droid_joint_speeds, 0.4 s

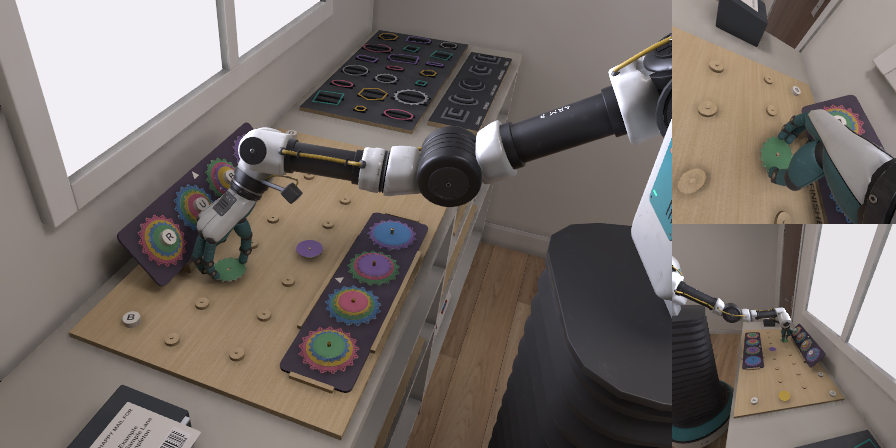R joints 53 5 41 32 -69 -53, 662 -200 35, 0 1 -100, 71 70 1, 45, tips 15 16 124, 24 76 125, 6 78 125, -10 40 60, -21 41 54. Torso joints 382. Base. Camera 378 585 756, 9 -79 -61, -99 -13 2

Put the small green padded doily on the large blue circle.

[-0.07, 0.01, 0.28, -0.03, -0.18, 0.11, 0.69, 0.000, 0.000, 0.000, 0.000, 0.000, 0.000, 0.000, 0.000, 0.000, 0.000, 0.003, -0.004, -0.001, 0.003, -0.005, 0.000, 0.000, 0.000, 0.000]
